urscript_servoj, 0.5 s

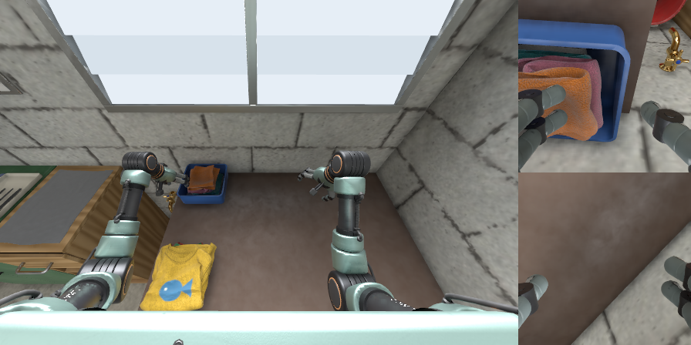R joints 13 -2 118 5 -111 -43, 511 -207 222, 34 10 -94, 65 69 31, 99, tips 0 -58 146, 12 58 146, -12 58 147. L joints 19 23 92 25 -89 -89, 584 364 152, 35 -4 -93, 1 100 -4, 63, tips 0 40 146, 12 -41 147, -12 -40 146. Torso joints 851. Base. Head 0 50. Camera 131 2 768, 64 0 -77, 0 -100 0
servoj([0.2307, -0.0274, 2.0622, 0.0823, -1.9418, -0.7451]) # right
rq_move(54) # right
set_thumb([0.000, -0.058, 0.146]) # right
set_index([0.012, 0.058, 0.146]) # right
set_middle([-0.012, 0.058, 0.147]) # right
servoj([0.3251, 0.4031, 1.5972, 0.4397, -1.5558, -1.5527]) # left
rq_move(127) # left
set_thumb([0.000, 0.040, 0.146]) # left
set_index([0.012, -0.041, 0.147]) # left
set_middle([-0.012, -0.040, 0.146]) # left
set_torso([0.851])
set_base([0.000, 0.000, 0.0000])
set_head([0.0009, 0.8737])

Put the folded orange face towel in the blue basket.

servoj([0.2301, -0.0265, 2.0635, 0.0837, -1.9425, -0.7444]) # right
set_thumb([0.000, -0.059, 0.146]) # right
set_index([0.012, 0.058, 0.147]) # right
servoj([0.5088, 0.3255, 1.3423, 0.4226, -1.6064, -1.6235]) # left
rq_move(163) # left
set_thumb([0.000, 0.032, 0.145]) # left
set_index([0.012, -0.032, 0.146]) # left
set_middle([-0.012, -0.032, 0.146]) # left
set_base([0.000, 0.000, 0.0004])
set_head([0.0009, 0.8723])
